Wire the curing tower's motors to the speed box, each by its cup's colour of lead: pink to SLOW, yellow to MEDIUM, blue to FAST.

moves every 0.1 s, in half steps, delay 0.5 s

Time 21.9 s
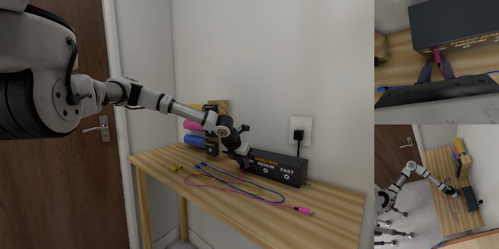C510 R552578419543581541569500428026e442496397

R441496549499430502500
R442498551497430501500
R442500551497430501500
R443504549497430501500
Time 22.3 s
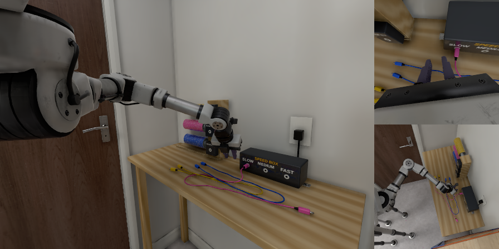C510 R540573425526581552590499456026e439494397

R443514547500430500500
R446522546500432500500
R455536538499440502500
R463544530497452501500
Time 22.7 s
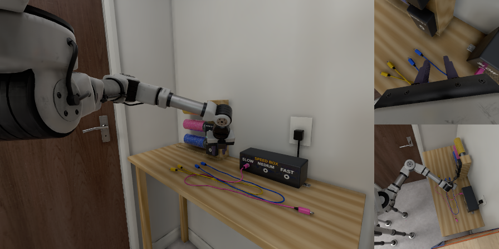C510 R528571435498582558600500504035e443494397

R478542516500472500500
R489532509
R499518502
R499508502500500500500
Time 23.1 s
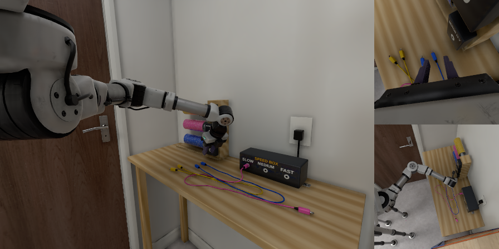C510 R517574445472582550587500550035e448499397

hold
hold
hold
hold
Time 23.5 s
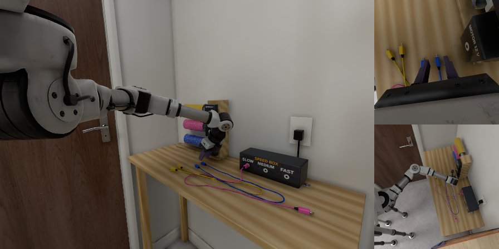C510 R513582448463582544577500564035e452505397

hold
R500510500500502500491
R499522502500504500500
R499528502
R500526500
R501520498
R500514500
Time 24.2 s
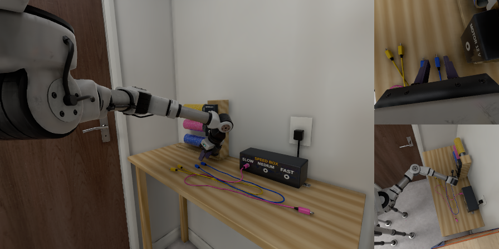C510 R513583448464582544577500564035e452506397

hold
hold
hold
R500500500500500500474
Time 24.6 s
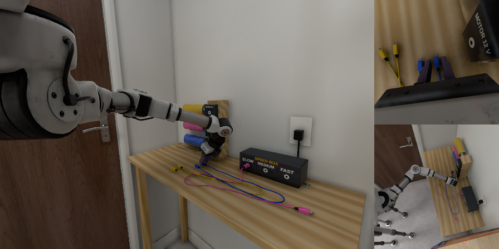C510 R513588448464582545578500563026e452508397

hold
hold
hold
hold
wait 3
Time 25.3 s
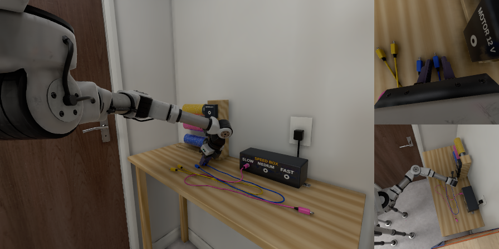C510 R513589448464582545578500563026e452509397

R501486498
R501470496500504500500
R501462498500518500500
R503466499500536500500
R503472499500554500500
R502474501500564500500
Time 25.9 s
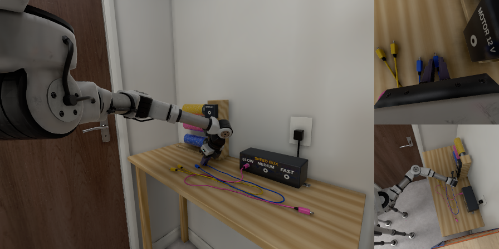C510 R513589448464582545578500563012e452509397

R500476500501568498500
R500476500501570498500
R496478501501572498500e419462490
R493480502500572500500
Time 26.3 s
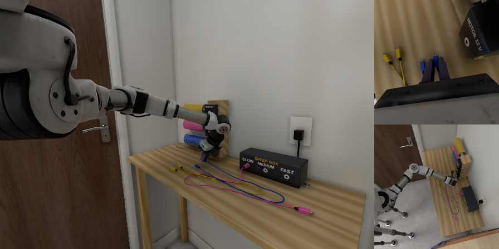C510 R513583447470582549585500553012e448504397

R487486502500570500500
R486492504500570500500
R489498509501568498500
R494502513501566498500e459482485
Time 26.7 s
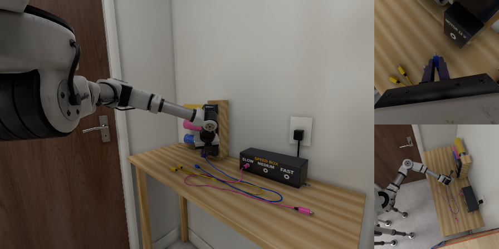C510 R514578447495582557600500509012e433498397

R503504518500556500500e482486492
R511502520500544500500
R516504516500526500500
R514504515
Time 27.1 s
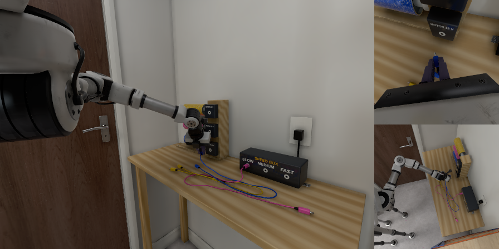C510 R511575448522582552592500461012e418492394

R510502509
R505500506
hold
R502500501
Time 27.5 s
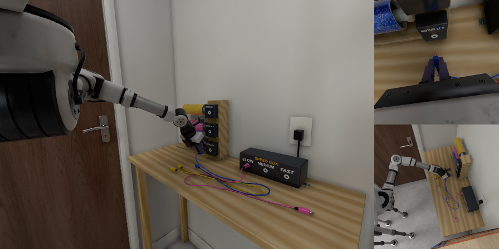C510 R511576451541583539570500429012e413490392

hold
hold
hold
R505500504
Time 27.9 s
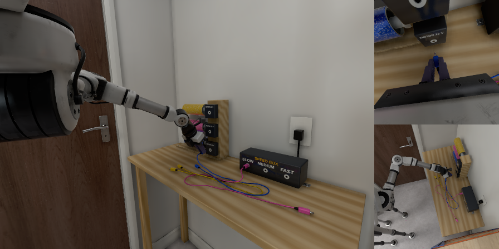C510 R514576453542583538567500426012e414491393

R512500508500502500500
R519502514
R521502515500502500500
R519500514
R515500511
R511500512
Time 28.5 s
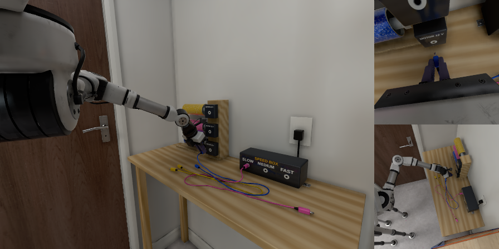C510 R515576454542583537566500425012e416492393

R510500509
R510498509
R510500507
R513500510
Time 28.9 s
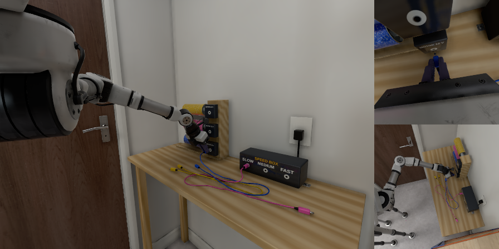C510 R518577456543583537566500425012e419493394

R515500513
R517500514
R520500517
hold
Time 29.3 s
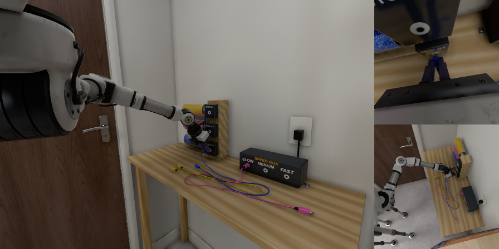C510 R520577458542583537566500425012e421494395

hold
R513500510
hold
hold
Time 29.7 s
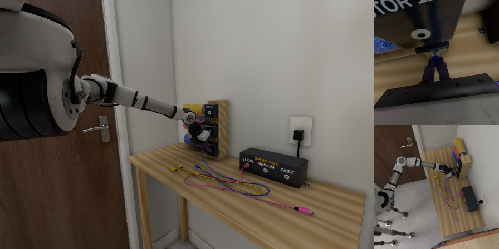C510 R521576459541584536566500425012e423495396

R507500504
R502500501
R499500497
R499500497
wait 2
R499500497500500500514
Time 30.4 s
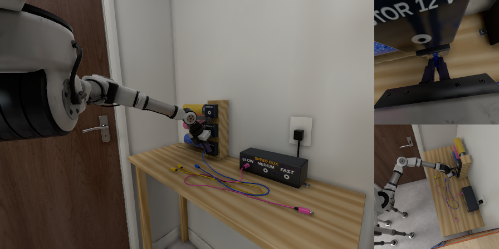C510 R521577459541583536566500425012e423495396

hold
hold
hold
hold
hold
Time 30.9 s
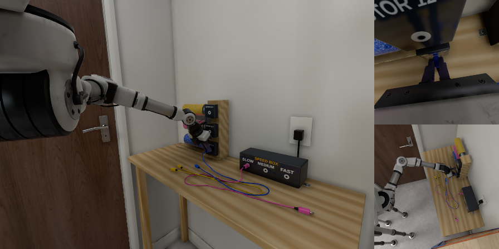C510 R521577459542583537566500425012e422495395

R495490494
R487472488
R477452480500490500500
R467440473500470500500
R463442465500450500484
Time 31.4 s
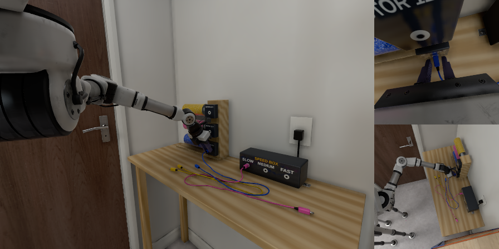C510 R521576459542583537566500425026e422495395

R458452460499438502500
R453468456500430500500
R450482453500428500500e499486496
R448504450500426500500e505514506
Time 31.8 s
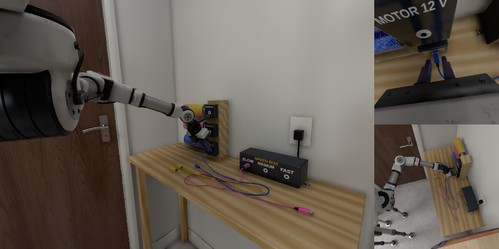C510 R518570456541583539569500428026e418487393

R452524453497426501500e519522512
R460546460497428501500e543526518
R470560470499428502500e556536522
R478568476500432500500e560552523
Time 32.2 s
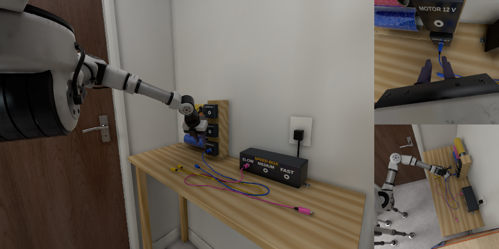C510 R510561449524582552591500458023e417478391

R486570485500438500500
R490560491499456502500
R495544494499478502500
R499528497
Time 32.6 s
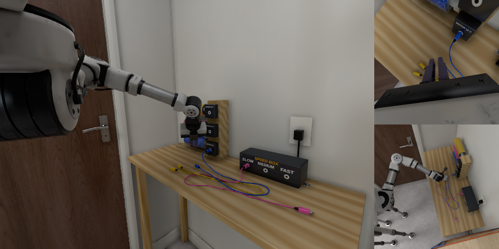C510 R500566439493582557599500513009e423483394

R500514500
R500506500
hold
hold
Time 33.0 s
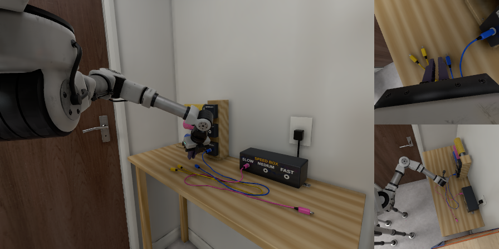C510 R497579436472582551588500548009e432492397

hold
hold
hold
R509510505500500500517
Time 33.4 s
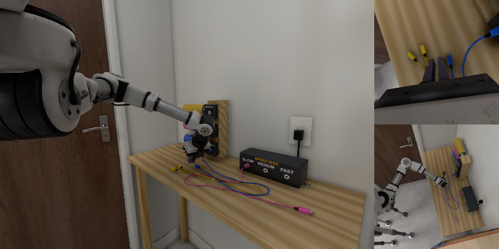C510 R497581436472582550587500549009e432494397

R517518512
R528518517
R532510518498502499500
R529506515
R522504511
R513510506
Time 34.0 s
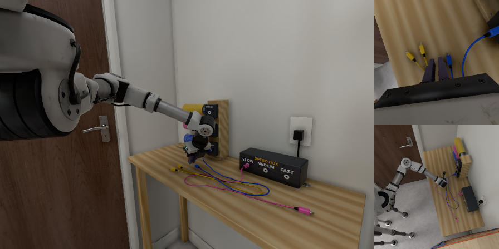C510 R498583437472582550587500549009e433494397

R506518502
R500522500
R500520500
R500512500
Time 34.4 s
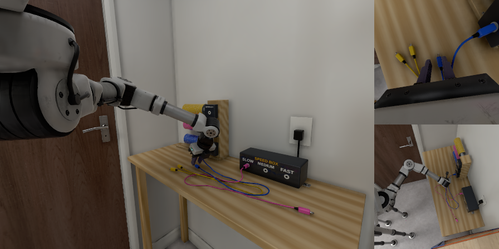C510 R504585440472582550588501548026e438497397

hold
hold
R500500500501500498474
hold
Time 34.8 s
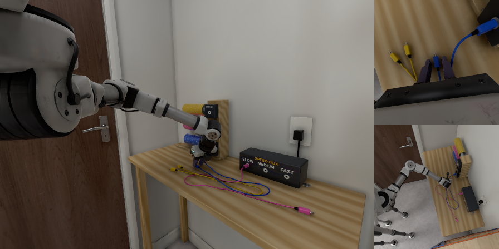C510 R505588441472582550588501548026e440500398

hold
hold
hold
hold
hold
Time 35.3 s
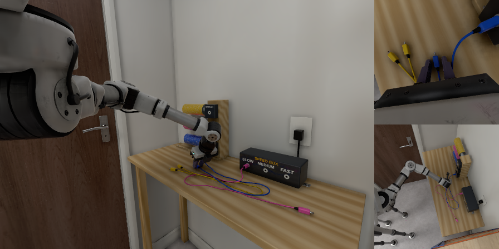C510 R505589441473582550588500548026e440500398

hold
R499486496
R501470490
R508452480500506500500
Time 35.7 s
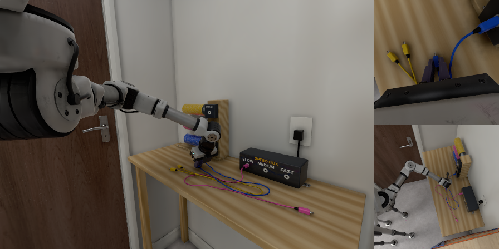C510 R505589441473582550588500548012e440500398

R520444469499516502500
R538442453502534501500
R551450443502552501500
R563460440500564500500
R567470439500570500500
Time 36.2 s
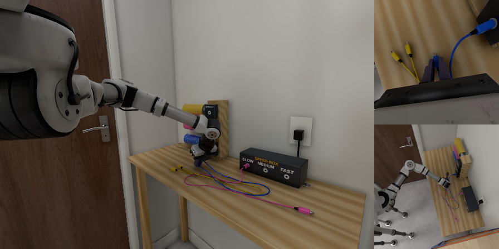C510 R505584439474582550588500547012e439497397

R570480438500570500500
R572486437500570500500e495478496
R574492437501570498500e501482496
R574494437501570498500
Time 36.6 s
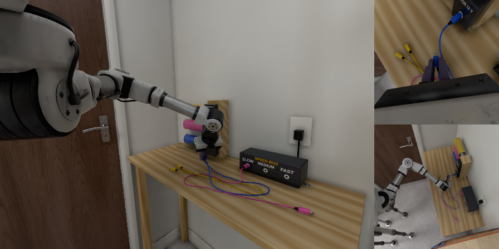C510 R513575430487582556598500522012e438491397

R572498437500570500500
R574498437500570500500
R574502437498570499500e517494499
R572504437499568497500e523494499
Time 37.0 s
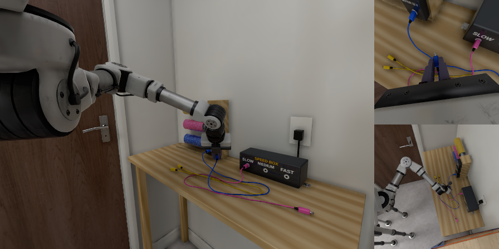C510 R527571417515582555596501474012e437485396

R572504437501568498500e530492499
R572508437501570498500e539492497
R572510437500570500500
R570514436500570500500
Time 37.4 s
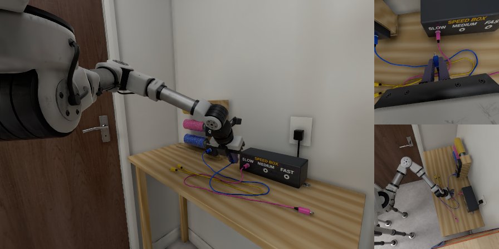C510 R542570404539582542573501431012e438484395

R565518439500568500500
R562522444501564498500
R561530446501562498500
R558540447501558498500
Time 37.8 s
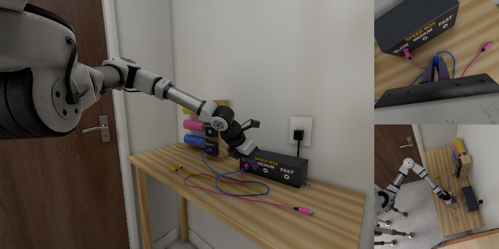C510 R557572392554582519532500405012e445482395

R545550455500544500500
R531552468500526500500
R517542484501512498500
R508530496
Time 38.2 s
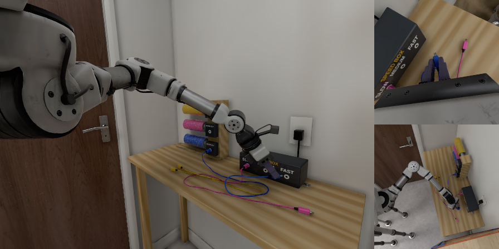C510 R570576380557582493487500401012e456483394

R503518499
hold
R500502500
hold
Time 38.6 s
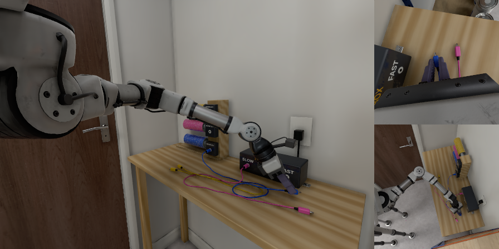C510 R579587371553582477461500408012e465503394

hold
hold
hold
R500500500500500500514
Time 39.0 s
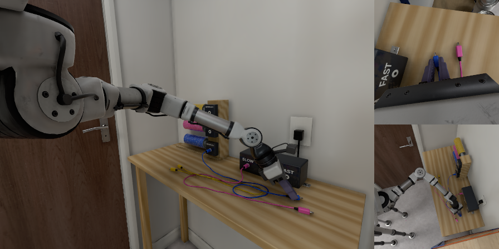C510 R579589371553582477461500408012e466504394

hold
hold
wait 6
R499482497
R499464491499502502509
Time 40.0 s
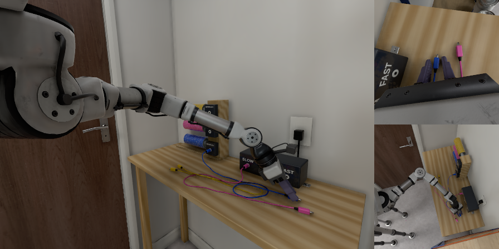C510 R579589371553582477461500408026e466504394

R496452472500506500500
R493456450500512500500
R491476436500514500500
R492498437500512500500
R496514453500508500500
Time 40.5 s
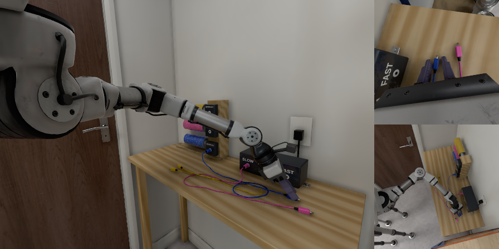C510 R579587371553582477461500408026e465504394

R498514474
R499510491
R499506496
hold
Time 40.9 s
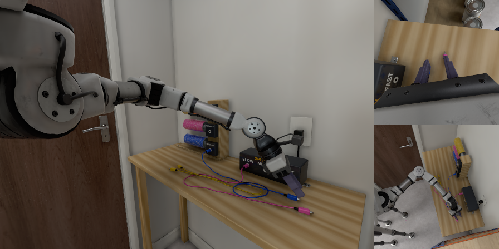C510 R578580361551582473454500411035e465498394

hold
hold
hold
hold
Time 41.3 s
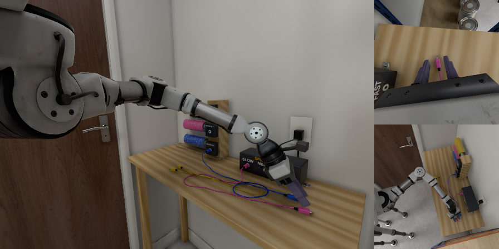C510 R577583356550582472452500412035e467498394

R499512502500502500491
R499524504
R499532504500502500500
R499528502
R500522500
R500516500
hold
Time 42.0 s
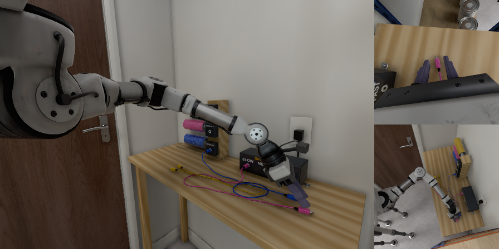C510 R577584356550582472451500413035e467499394

hold
R500500500
R500500500500500500474
hold
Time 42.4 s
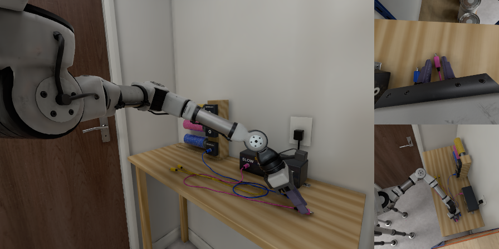C510 R577589356550582472450500413026e468503394

hold
hold
hold
hold
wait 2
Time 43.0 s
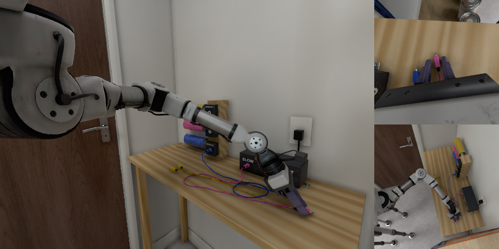C510 R577590356550582472450500413013e468503393

R496486505
R490470512
R478454524500498500500
R465448537500494500500
R452446558500482500500
R444450573499472502500
R438454583499464502500
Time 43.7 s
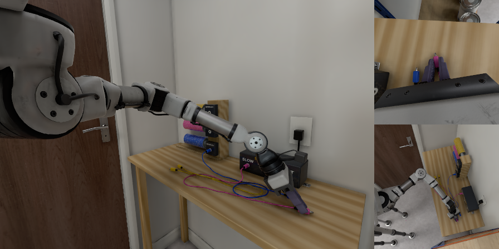C510 R577588357550582472451500413012e467502394

R438458585500462500500
R435464589500460500500
R435468589500460500500
R434470590500460500500e431456487
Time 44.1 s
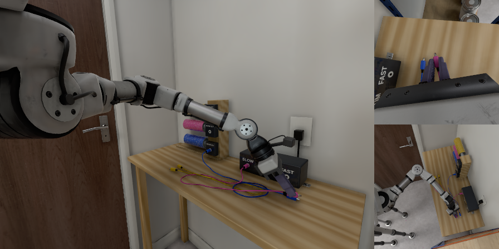C510 R571579364552582475456500410012e458496396

R434470590500462500500e428474488
R432472590500462500500e423496491
R433472592500460500500e428502490
R433474592500460500500e435500488
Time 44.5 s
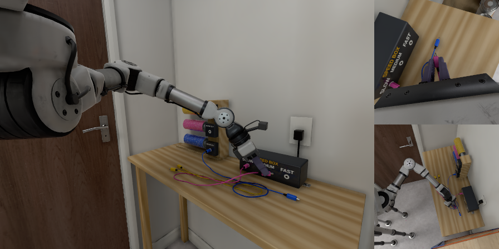C510 R558571381556582489480500402012e444483395

R435474593500460500500e437508489
R435474593500460500500e445506487
R435476595500460500500
R435476595500460500500
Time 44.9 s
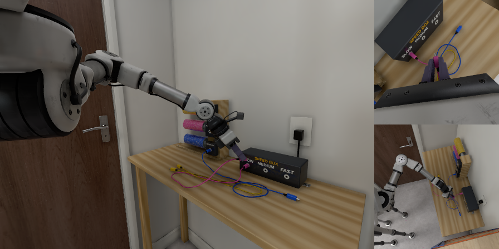C510 R545564400557582504508500400012e429477393

R437476595500462500500e468502490
R442476597502464501500e470518495
R449480595502468501500
R462484582500478500500
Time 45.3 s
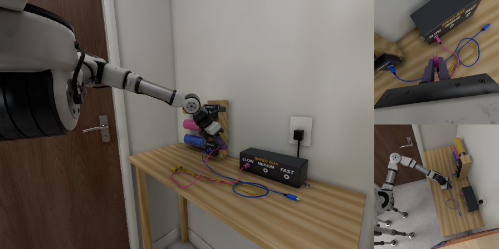C510 R530558421553582522538499408012e414478390

R475486568500490500500
R490494547
R501500530
R506500514
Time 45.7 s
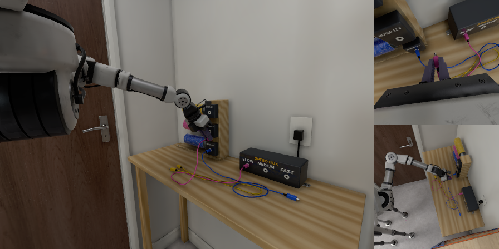C510 R519554437547581534559500419012e409478388

hold
hold
R500500500
hold
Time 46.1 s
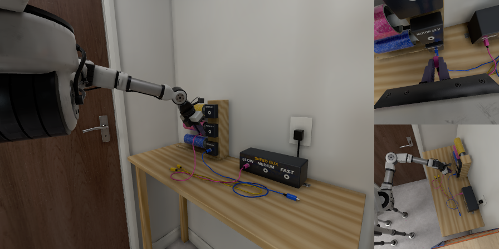C510 R513552452543582538566500425012e410481389

hold
hold
R507500504
R514500509
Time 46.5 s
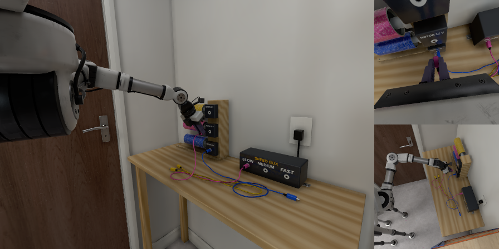C510 R513552454543582538566500425012e410481389

R521502513501500498500
R522502515
R519500514
R515500511
R512500510
R510500509
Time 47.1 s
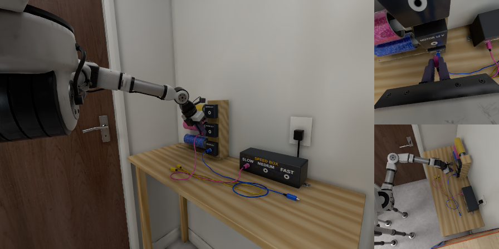C510 R516552455544581538566500425012e412482390

R510500509500502500500
R510500509
R512500510
R515500513
